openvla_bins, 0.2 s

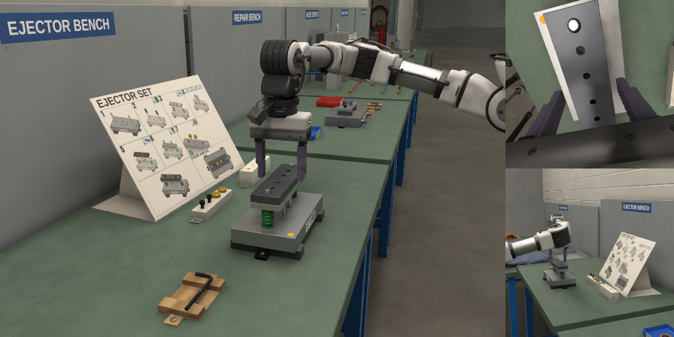R 56 8 909, 2 94 33, -94 -10 34, 70. Base. Camera 435, -2 -95 -32

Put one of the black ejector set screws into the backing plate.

122 118 129 127 92 116 162 128 128 128
